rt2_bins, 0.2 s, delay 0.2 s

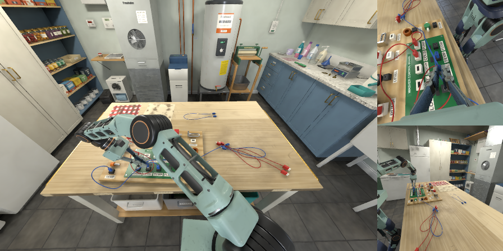R 336 398 85, -2 -65 -76, -100 -2 5, 9. Base. Camera 3 140 674, 73 5 -68, 6 -100 0

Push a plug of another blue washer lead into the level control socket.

0 128 128 124 128 128 128 255 128 128 128
